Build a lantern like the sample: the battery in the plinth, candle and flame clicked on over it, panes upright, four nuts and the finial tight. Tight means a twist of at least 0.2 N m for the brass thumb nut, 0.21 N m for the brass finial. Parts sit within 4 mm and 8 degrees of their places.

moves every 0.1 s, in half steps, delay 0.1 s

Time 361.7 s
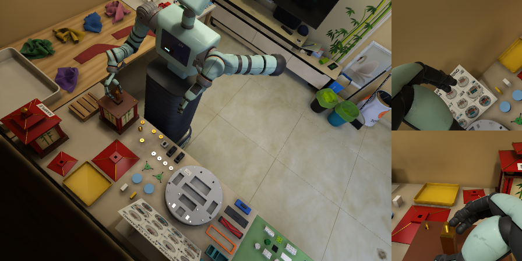C558 R449769450554569452428509431038t512514604i520565605m506565605e455772551 L534692391499600499561501580080t513510603i518411604m503410605e620654429

R475466523
R471460528
R471460528500498500500
R476468525508484509500
R482476521515468519500
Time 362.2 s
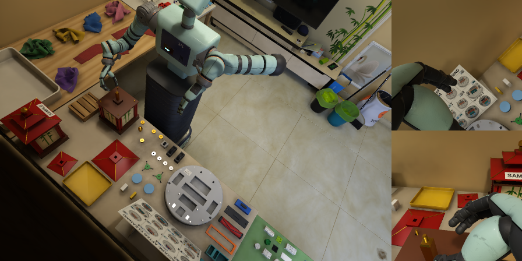C558 R443761456555570454430508429038t512514604i520565605m506565605e449769554 L534692391499600499561501580080t513510603i518411604m503410605e620654429

R485484517516456525500
R487490518517452530500e434452493
R489492516514452534500e448460488
R491492515510452534500e455464489
R492494517507452533500e464468492
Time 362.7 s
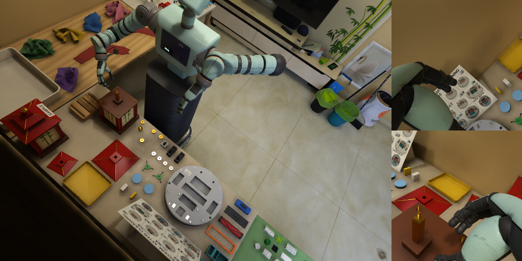C558 R438758462542590490467504406038t512514604i520565605m506565605e427755553 L534692391500600499561501580080t513510603i518411604m503410605e620654429

R493494519504452536500e474474493
R493494519500452538500e482480497
R494494520498452534500e489486502
R490494525495452534500e496492509
R490496525493456533500
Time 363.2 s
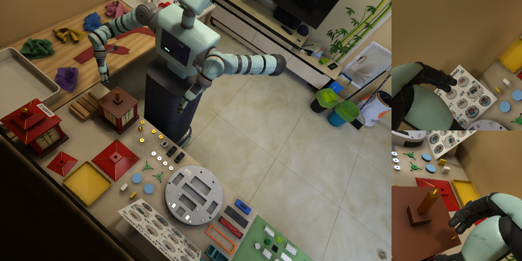C558 R434758468510600502513500401038t512514604i520565605m506565605e423750553 L534692391500600499561501580080t513510603i518411604m503410605e620654429

R495498518494474520500
R498496508499492506500
hold
hold
R500498500500500500500
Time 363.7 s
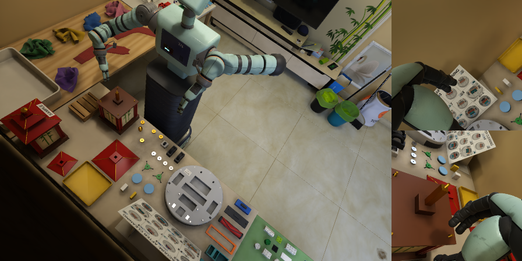C558 R433758470501600500525500403038t512514604i520565605m506565605e423750555 L534692391499600499561501580080t513510603i518411604m503410605e620654429

hold
R503492501e489478509 L502492503e499490506
R504480502e468428528 L502480503e497466518
R502464503e459388536 L502462503e496442527
R500452504e462374529 L502450506e494432528
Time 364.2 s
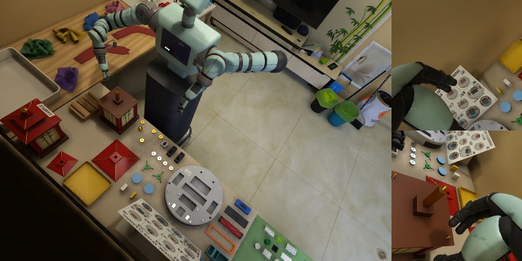C558 R433754469500600500525500403038t512514604i520565605m506565605e417735559 L534688391500600499561501579080t513510603i518411604m503410605e619647432

R500446504e468374520 L502446503e490432525
R501450502e478394514 L503452501e493440519
R502456499e488414510 L502458499e494446513
R502460499e490420506 L501460497e495448510
R500462500e492420505 L500460500e495450510
